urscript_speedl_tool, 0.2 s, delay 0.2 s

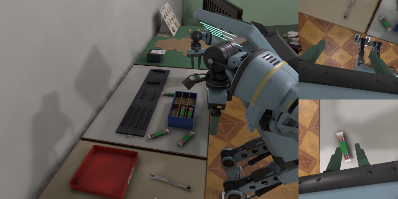R 291 685 1411, 3 98 -21, -99 1 -12, 33. L 179 450 557, 0 100 0, 17 0 98, 110. Base. Camera 781, -2 55 83, 100 4 0

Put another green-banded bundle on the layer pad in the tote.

speedl(in_tool([-0.040, -0.021, -0.007, 0.01, 0.02, -0.04]), a=5) # right
rq_move(178) # right
speedl(in_tool([0.000, 0.000, 0.000, 0.00, 0.00, 0.00]), a=5) # left
rq_move(0) # left
set_base([0.000, 0.000, 0.00])
